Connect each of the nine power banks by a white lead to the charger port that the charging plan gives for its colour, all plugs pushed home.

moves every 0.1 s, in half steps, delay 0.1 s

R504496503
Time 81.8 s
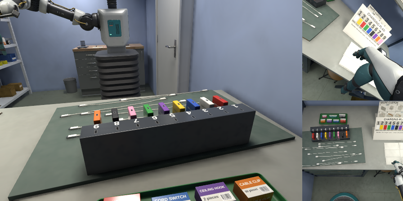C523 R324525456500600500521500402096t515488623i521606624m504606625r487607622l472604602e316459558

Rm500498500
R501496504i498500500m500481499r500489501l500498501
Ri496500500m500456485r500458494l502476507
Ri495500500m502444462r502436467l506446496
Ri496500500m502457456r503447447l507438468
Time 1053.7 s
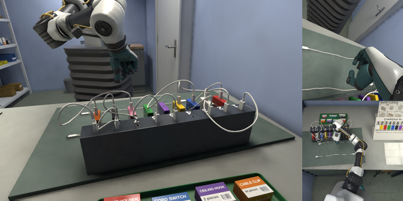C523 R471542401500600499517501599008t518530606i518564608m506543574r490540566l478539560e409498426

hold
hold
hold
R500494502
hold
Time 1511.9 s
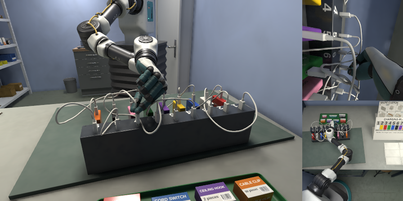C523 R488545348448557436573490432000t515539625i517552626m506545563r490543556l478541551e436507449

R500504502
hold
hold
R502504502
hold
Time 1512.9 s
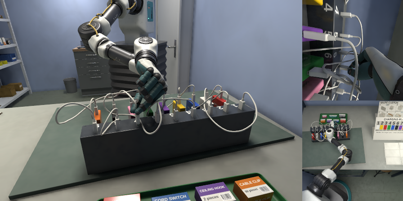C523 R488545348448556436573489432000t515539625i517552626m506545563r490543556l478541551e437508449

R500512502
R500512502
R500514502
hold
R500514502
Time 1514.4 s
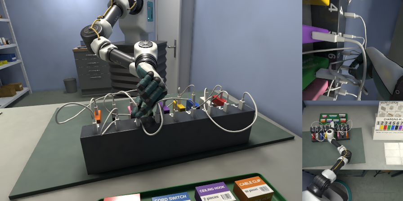C523 R488548348448556435573489432000t513541624i516553626m506545563r490543556l478541551e439511451

R498528502
R498530502504502499500
R497532504
hold
hold
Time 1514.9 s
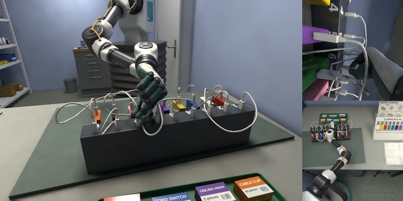C523 R488548348448555435573488432000t512542624i516553626m506545563r490543556l478541551e439512451

R500512500502500500500
R498522502504500499500
R497524504506502499500
R497522506t506527487
R497520504t505518492i504479491m500499503r500499502l500500501
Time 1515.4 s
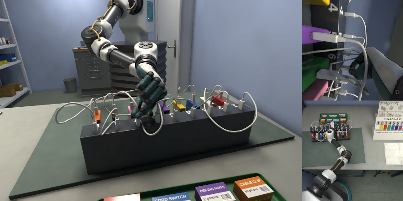C523 R488548348448556435572488432000t512542624i516553626m506545563r490543556l478541551e439512451

R497520504t503500498i500499498m500498507r500499503l501499503
Rt503487500i499514500m500499507r500498508l501498507
Rt503485501i498516500m500500506r500499505
Rt503484501i499515499m500501504
Rt502491501i500509499m500500502r500500502l500500502
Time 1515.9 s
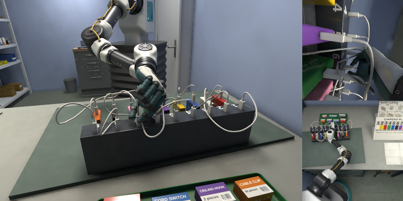C523 R487551348448557437572489431012t515528624i515567626m506544571r490541563l479539558e439512451

Rt500498500m500500502l500500502
Rt500502500i500503499m500500502r500500502
Ri499501500r500500502
Ri499499500m500500501
Rr500499501
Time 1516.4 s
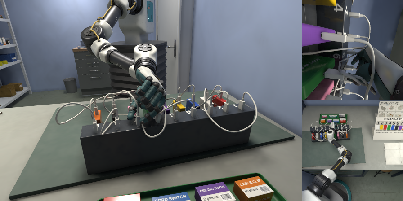C523 R487551349448557436572489432014t515527624i515570625m506544574r490541566l479539560e438512451

Ri500498500
Ri500498500
Ri500498501
Ri500498501
Ri500498501
hold
R500494502t499497500i500502500
R500488502
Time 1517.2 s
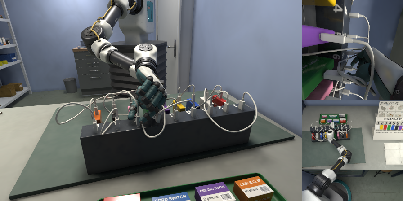C523 R488551349448557436572489432013t515527624i515567626m506544574r490540566l479539560e438512451

R500480502i500503500
R502474502t500499500i500503500
R501474504
R501478504i500501500
R502484502
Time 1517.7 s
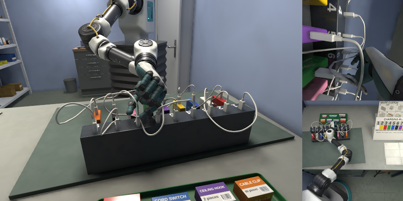C523 R488546349448557436572489432017t515524624i515570626m506544574r490540566l479539560e436507449

Ri500499500
hold
hold
R502494502502506500500
R506490503506512503500
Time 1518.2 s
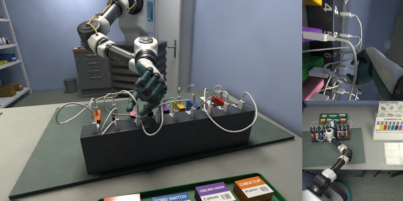C523 R488545348448557437572490431017t515524624i515569626m506544574r490540566l479539560e437508449

R511488504507518503500
R515486507510524502500
R519482508512528500500
R521476506514528499500
R523468506514528492500
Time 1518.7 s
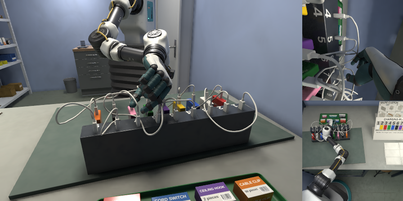C523 R490543350437561453558497418017t515524624i515569626m506544574r490540566l479539560e453516450

R521462506513528486500
R521458506512526482500
R523458506510522479500
R528460505509522475500
R529462506509520475500
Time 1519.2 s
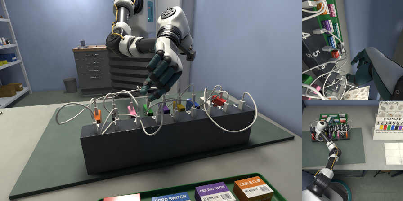C523 R496534351438574474538499408017t515524624i515569626m506544574r490540566l479539560e469513447

R529468507508516477500
R527476509508514481500
R527492509505508485500
R527504509502504488500
R517506507
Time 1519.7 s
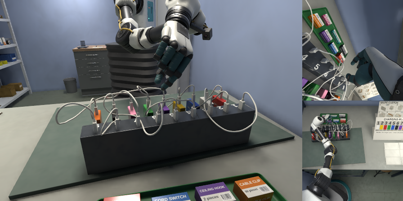C523 R504531353450585486527500404017t515524624i515569626m506544574r490540566l479539560e477510446

hold
R499496504500500500500
hold
hold
R496502501500490500500t500498500i500501500
R494508499500480500500t500497500i500503500
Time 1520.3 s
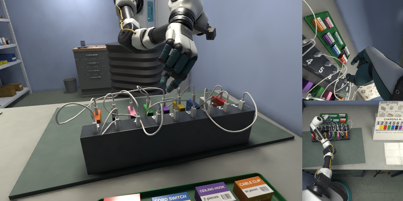C523 R506532353452586486528500404017t515524624i515569626m506544574r490540566l479539560e477511446

R490510498500474500500
R490512498500474498500t500496500i499504500
R490512498500472500500
R492514499500474500500i500502500
R494518499500482500500
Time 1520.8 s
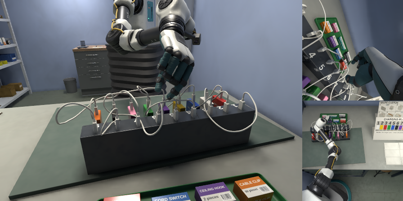C523 R504536351456586475550500413024t515519624i515574626m506544574r490540566l479539560e464511445

R496524501500490498500
R498526502
R497524504500496500500
R497522504
R495518503t501505500i500495500
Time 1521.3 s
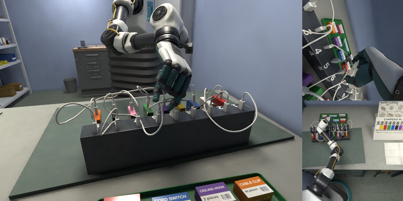C523 R503543351458586473555500416025t515519624i515574626m506544574r490540566l479539560e461512446

R495512503498508502500t501507499i501492498l500500499
R493506503498516502500t501504500i500495500l500499500
R493504505497520504500t500504500i500495500
R493504505497520504500i499498501
R495502505497516504500i499496500
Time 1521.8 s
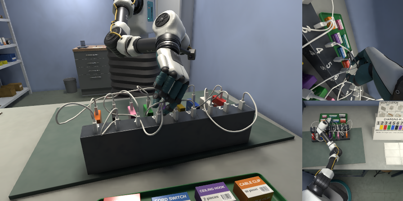C523 R502546351453585477544500410015t515526624i515567626m506544574r490540566l479538560e465515448

R495500503500510502500t500503500l500501500
Rt500503500i501495499
Rt501512497i502487496m500500498r500500498l500501498
Rt500504499i501495499m500499500r499500500l501500500
Rt501511497i502489497m500500498r500500498l501500498
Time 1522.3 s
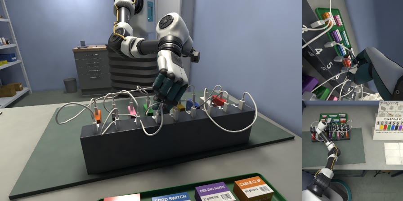C523 R501546351451585479540500408001t516534623i516556623m506544573r490540565l478539559e468515448

Rt499495502i499508502m500500502r500500501l500500501
Rm500500501r500500501l500500501
Ri498510502
Rt500503501i500499501
Rt500506500i500497500
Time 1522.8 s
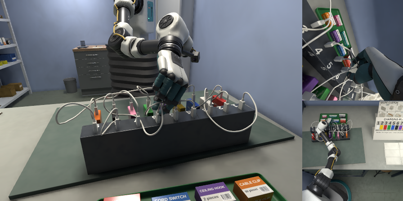C523 R501546351451585479540500408008t515530625i516564625m506543574r490540566l479539560e468515448

Rt500507500i500496500
Rt500506500i500495500
Rt500505500
Rt500505500i501496500
Rt500500499i501495500
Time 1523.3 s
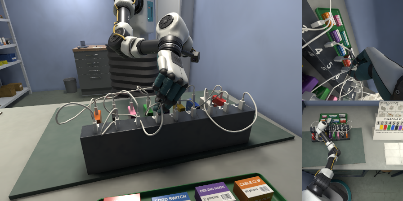C523 R501546351451585479540500408000t515538625i516557626m506543574r490540566l479539560e468515448

Ri501495500
Rt500504499i500498499
Rt501510498i501495498m500500499r500500499l500500499
R499496504t501515496i501491496m500500497r500500497l500500497
Rt502517494i502488495l501500497
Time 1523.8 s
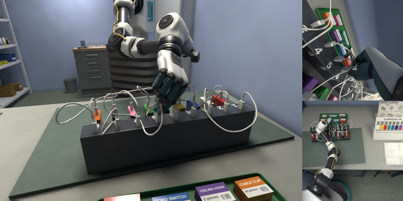C523 R501546351451585479540500408000t515539625i516555626m506543573r490540565l478539559e467515448

Rm500500497r500500497
Rm500500497r500500497l501501498
Rt501515495m500500497l501500498
Rm500500497r500500497l500500498
Rm500500497r500500497l500500498
hold
Rm500500497r500501497l500501498
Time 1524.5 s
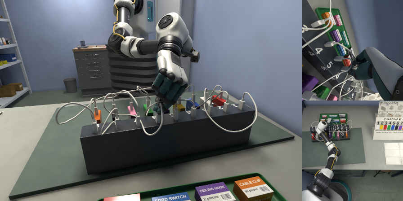C523 R501546352451585479540500408000t515540625i516555625m507544567r490540559l479540554e467515448

hold
R500502502
R497508504m500501498r500501499l500501498
R497512504
R495514503
R495516503r499501499
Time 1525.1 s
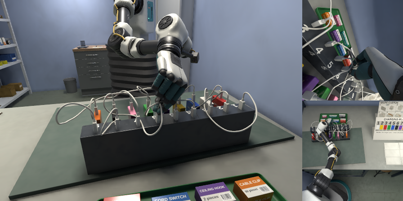C523 R501547352452585478540499408000t513541624i516555625m507545563r490541557l478541551e467515448

R495518503
R497518504
R497520504
hold
R497522504
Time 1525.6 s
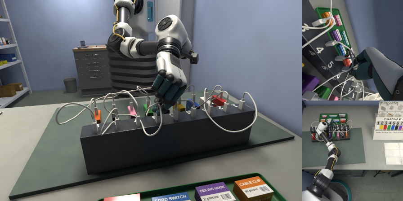C523 R501547352452585478540499408000t512541624i516555625m507545563r490542556l478542551e467516448

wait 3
R497524504
R497526506
R497530507
R495530507
R495532507
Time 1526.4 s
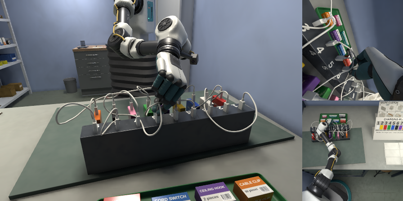C523 R501547352452584477540498409000t511541624i516556625m507545563r490542556l478542551e467516449

hold
hold
R495534507
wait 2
R495534507502502500500
R494532509498502500500
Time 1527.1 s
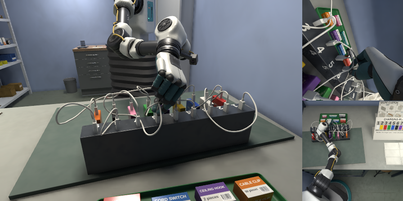C523 R501547352452584476540497409000t511541624i516556625m507545563r490542556l478542551e466516449

R493532513494502499500
R493532513493500497500
R493532513494500497500
hold
R495530507504502501500
